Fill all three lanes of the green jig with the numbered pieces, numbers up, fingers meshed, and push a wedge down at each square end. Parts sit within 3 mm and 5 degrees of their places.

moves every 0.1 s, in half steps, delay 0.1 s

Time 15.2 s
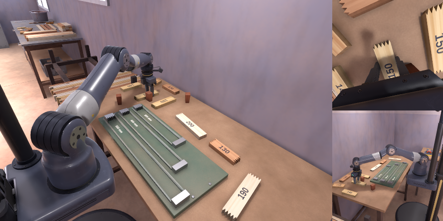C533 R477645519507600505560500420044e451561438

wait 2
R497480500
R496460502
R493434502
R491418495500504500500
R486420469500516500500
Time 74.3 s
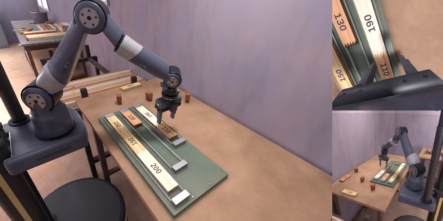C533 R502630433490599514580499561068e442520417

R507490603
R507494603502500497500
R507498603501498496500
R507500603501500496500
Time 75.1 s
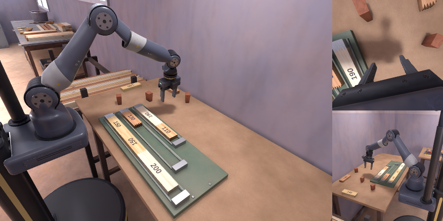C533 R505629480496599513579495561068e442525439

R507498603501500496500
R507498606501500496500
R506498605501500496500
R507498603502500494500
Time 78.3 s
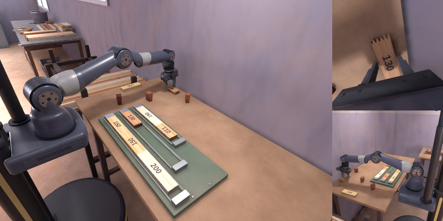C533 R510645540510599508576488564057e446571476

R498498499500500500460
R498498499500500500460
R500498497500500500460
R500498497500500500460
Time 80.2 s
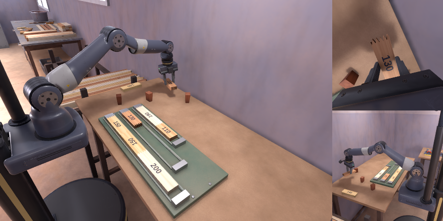C533 R507629526512599505594487533045e441545467

R477494402499570502500
R477498402500570500500
R478498400500570500500
R478498403500568500500
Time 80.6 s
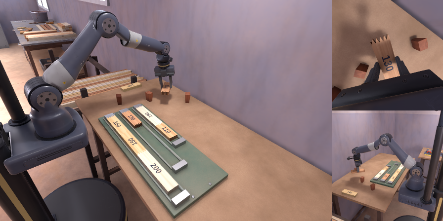C533 R502627504512599498597488480045e437530457

R477498402500570500500
R475498401500572500500
R477498402500570503500
R477500402500570503500
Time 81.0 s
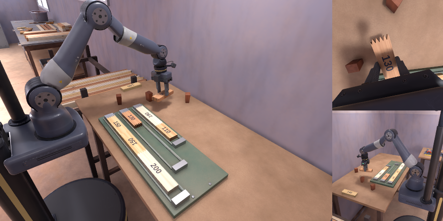C533 R498627483510599492573487433045e434522447

R475500403500570500500
R475498403498570499500
R475498403500570500500
R476498406500570500500
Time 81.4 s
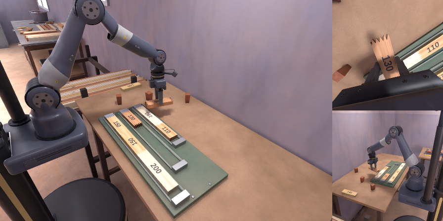C533 R493627461504599488528488405045e432516437

R476498406500570500500
R475498403500570500500
R475500403500570500500
R476502406500568500500
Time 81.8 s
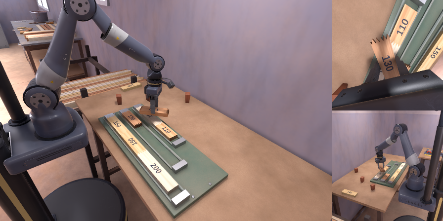C533 R488627440497599489474488404045e429512427

R476506409499566502500
R477510415499564502500
R483516437500548500500
R489516462500528500500
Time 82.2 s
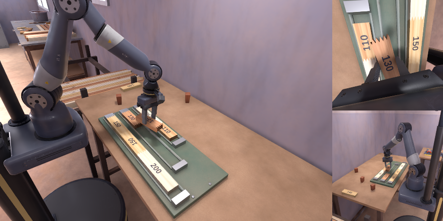C533 R483628421491599492430488430045e428510418

R495510481500514500500
hold
hold
hold
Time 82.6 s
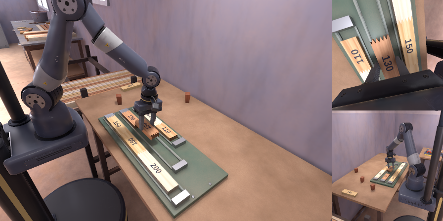C533 R481631415490599493421488440045e429510415

hold
R500500500
R499500502
R499500502
R499500502
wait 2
R500512500
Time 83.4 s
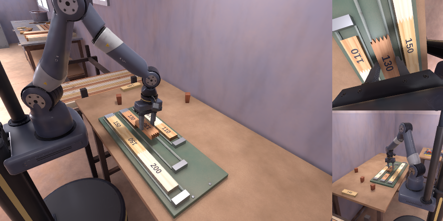C533 R481631416490599493421488440045e430510415

R500524500
R500532500498500499500
R497532500
R494524505
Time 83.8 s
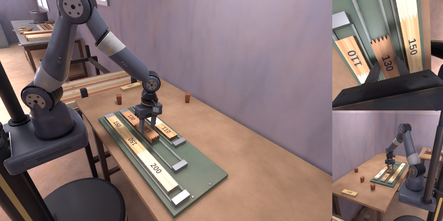C533 R481637416490599492421488440045e433512416

R492514511
R489506514
R490500513
R493500510
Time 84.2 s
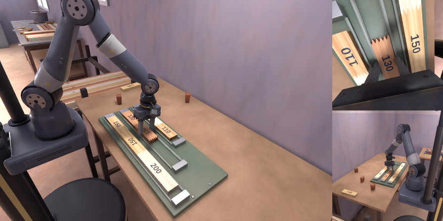C533 R479640418490599492421488440045e434514417

R495500506500500500523
hold
hold
hold
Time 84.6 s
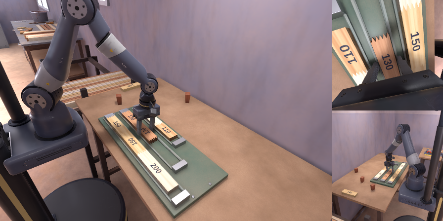C533 R479640419490599492421487440059e434513418

hold
hold
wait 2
R497480500500498500500
R495462506500492500500
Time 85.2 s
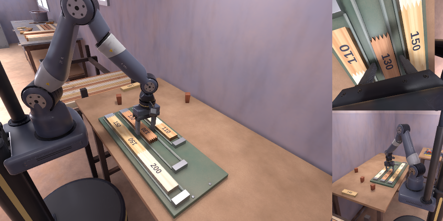C533 R479640419491599492421488440068e434513418

R491458528500470500500
R487462550500446500500
R483472562503432500500
R482482564503428500500
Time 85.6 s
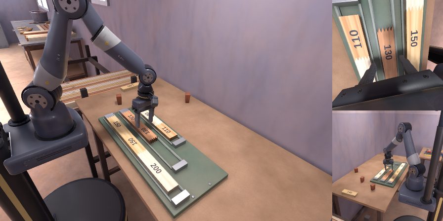C533 R477631425493599490437488424068e427509420

R482490564500430500500
R483494565500430500500
R483498565503430500500
R483498565504430501500
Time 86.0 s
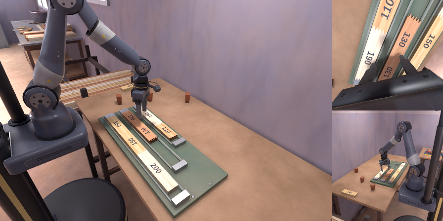C533 R473629440499599489486489402068e421507426

R482498567502430501500
R482498567502430501500
R480500565502428501500
R482500564502430501500
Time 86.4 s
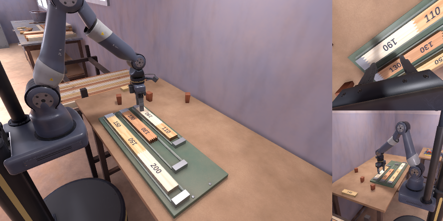C533 R469629454504600491540490409068e418507432

R482500567503430502500
R481500568503430502500
R479500567500428503500
R480498565500428503500
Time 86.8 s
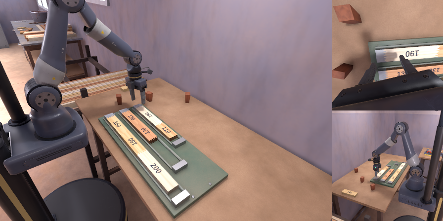C533 R465629469506600495581492442068e416507437

R480498565502430501500
R480500565502428501500
R479500564500430503500
R479498564500430503500
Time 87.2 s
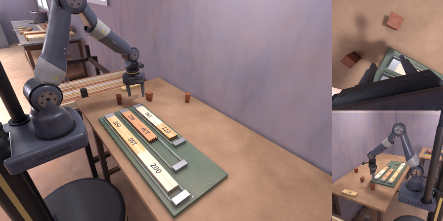C533 R460629484506600499600494494068e415509443

R480498565499428502500
R479500564499428502500
R479500564500428503500
R480498563499430502500
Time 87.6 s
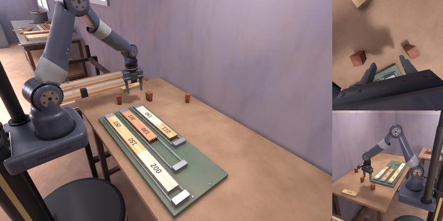C533 R456629499504600501588495547068e414512450

R480498565499430502500
R479500564499430502500
R480500563499430502500
R480498563499428502500
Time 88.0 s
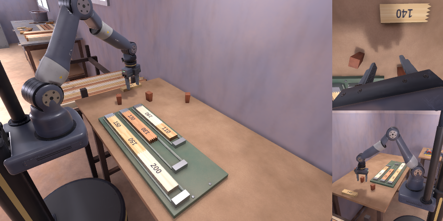C533 R451629513502600502552497586068e414516458

R480498563500428500500
R479500564500428500500
R480500563497430500500
R480500563497430500500
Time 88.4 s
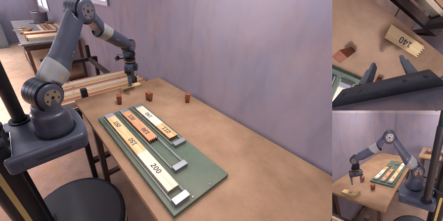C533 R447629528500600501499499600068e413522466

R481502561500430500500
R483504555500436500500
R487504543498450499500
R491506528500466500500
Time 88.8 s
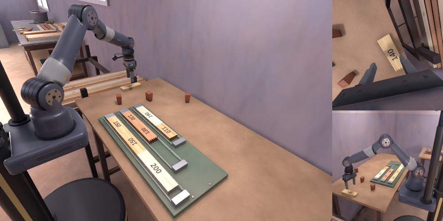C533 R443630542500600500449500586068e412529474

R495504514501482498500
R499500502501496498500
hold
hold
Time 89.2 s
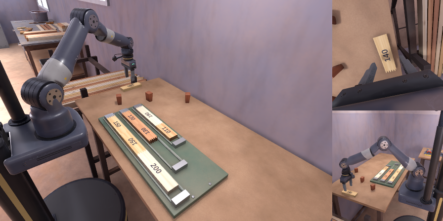C533 R441631546500600499436501576068e411532477

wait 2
R501496496
hold
R501496496
hold
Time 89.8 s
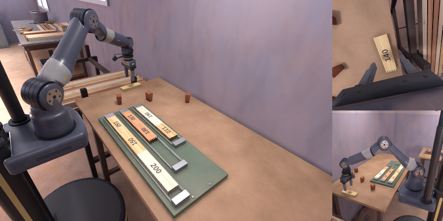C533 R441631545500600500436501577068e411532477

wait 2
R500514493
R502532491502500501500
R502548491
R502554494500500500489
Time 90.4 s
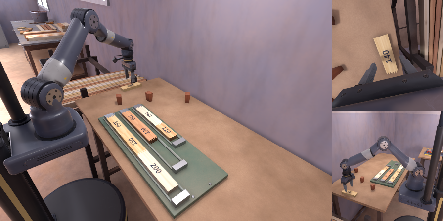C533 R442634545500600500436500577068e412532478

R500544497
R500530497
R500514497
hold
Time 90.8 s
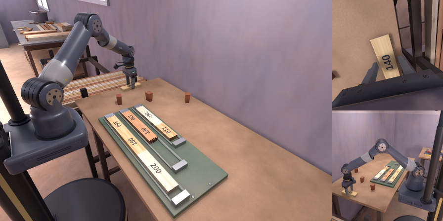C533 R442644544500600500436500577057e414537480

hold
R498498499502500501460
R500498497502500501460
R500498497500500500460
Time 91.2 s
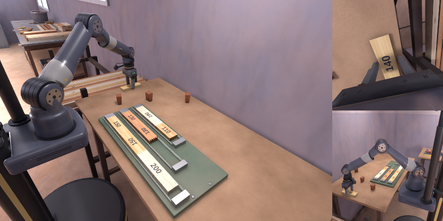C533 R442645544500600500436500577054e414537481

R500498497500500500460
R500498497500500500490
R500498497500500500490
R500498497500500500490
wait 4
R500478497
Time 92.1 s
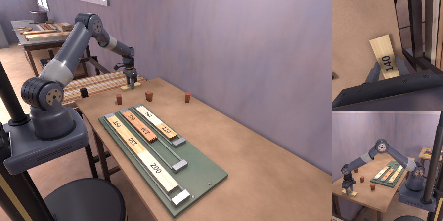C533 R442645544500600500436500577044e414537481

R500456493500504500500
R508436473500520500500
R517430450500540500500
R526442429500558500500
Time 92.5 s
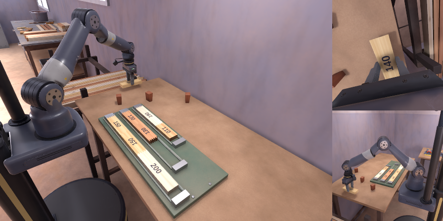C533 R443635541500600500445500583044e413532477

R530464417500568500500
R531480416500572500500
R531486416500572500500
R531492416500572500500
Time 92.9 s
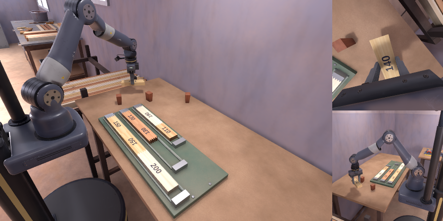C533 R450628524500600500494500600044e414521465

R531496416500572500500
R530498415500572500500
R530500415500572500500
R531500416500572500500
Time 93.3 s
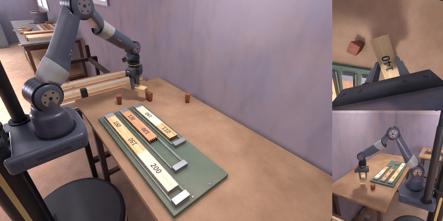C533 R457627505500600501547499588044e416515455

R532498414500572500500
R531498416500572500500
R530498417500572500500
R531498416500572500500
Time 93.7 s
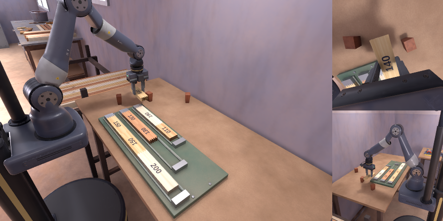C533 R464627487500600501587500549044e418511445

R531498413500572500500
R530500415499572502500
R531500416499572502500
R531498416498572499500
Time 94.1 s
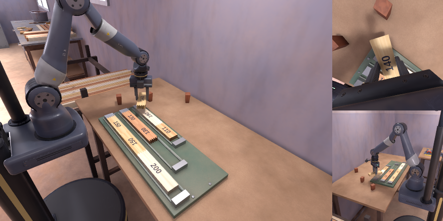C533 R471627468499600501600501495044e420509437

R528498416498572499500
R528500416500572500500
R531500416500572500500
R531498416500572500500
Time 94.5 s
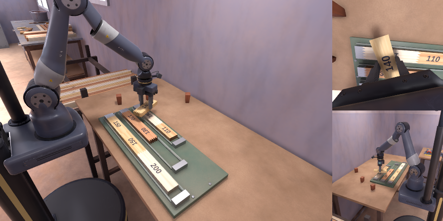C533 R478627450500600501582501443044e423508429

R531498416498572499500
R530498417498572499500
R528498416500572500500
R530500415500572500500
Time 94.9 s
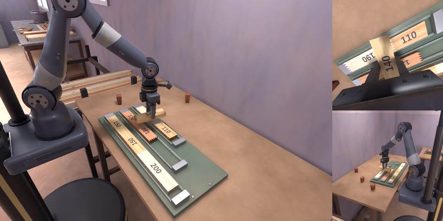C533 R485627432500600500539500408044e426509421

R531500416500572500500
R530498417498570499500
R528500416498572499500
R528502416500574500500
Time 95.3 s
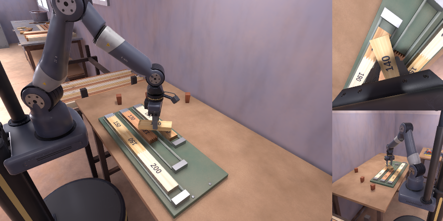C533 R492627414500600500485500401044e430510413

R531502416500574500500
R529506419498570499500
R527508425498564499500
R521514443500550500500
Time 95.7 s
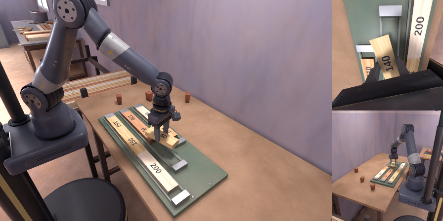C533 R499629395500600500435500424044e435514405

R512516464500532500500
R506510482498516499500
hold
hold
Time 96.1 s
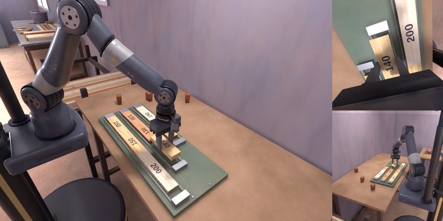C533 R502631388500600500420500440044e439518401

hold
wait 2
R498500503
hold
hold
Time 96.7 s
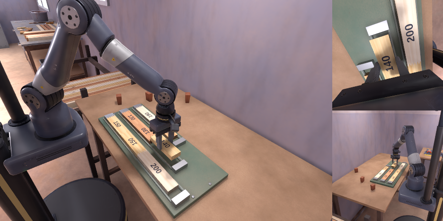C533 R502632389500600500421500439044e439517401

hold
R499510502
R500524503
R500532503
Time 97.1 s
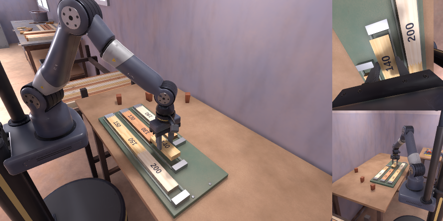C533 R502633389500600500421500439044e439518401

R499534502
R494526505
R490514510
R489504514
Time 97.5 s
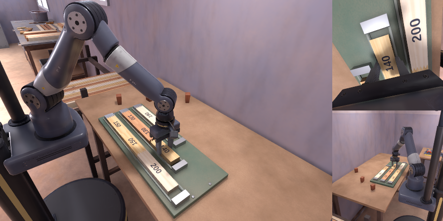C533 R501640390500600500421500439044e443521401

R489502514
R492500511
R495502506500500500524
R495502506
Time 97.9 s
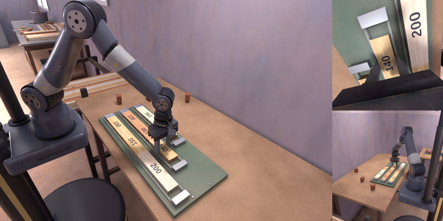C533 R500640392500600500421500439044e442520402

hold
hold
hold
hold
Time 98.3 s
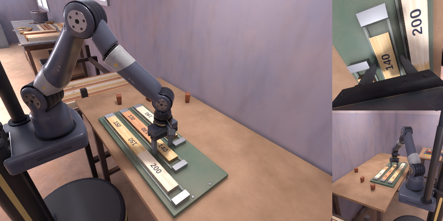C533 R500640393500600500421500439068e442520402

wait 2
R497482500
R497464508500498500500
R491456536500486500500
R486460565500472500500
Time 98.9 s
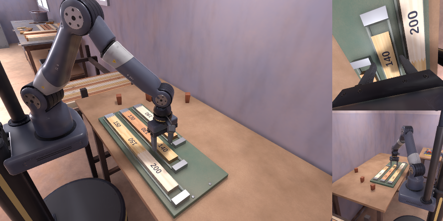C533 R499635394500600500422500438068e440518403

R483470585500464500500
R481482594500462500500
R481488598500460500500
R479492600500458500497
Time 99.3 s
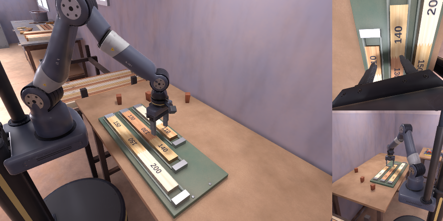C533 R495630413500600500442500419068e434513411

R478494601502458501500
R478496601502458501500
R479498600503458500500
R480496603503456500500
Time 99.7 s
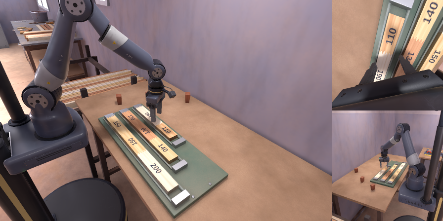C533 R491629436500600500471500404065e431512421

R481496601500458500500
R479496600500458500500
R479496600502458501500
R481496601502458501500
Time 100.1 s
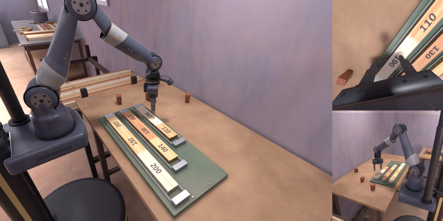C533 R486628458500600500504500400065e429512431

R479496600500458500500
R479496597501458498497
R479496600503458500497
R479496600502458501500
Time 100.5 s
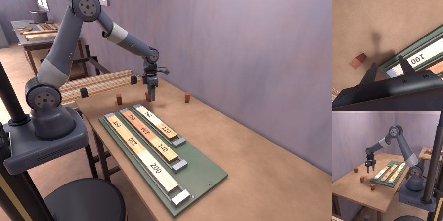C533 R482627480500600500536500407062e427515441

R480496595500460500500
R482496590500462500500
R485496569502470501500
R491498546503480500500
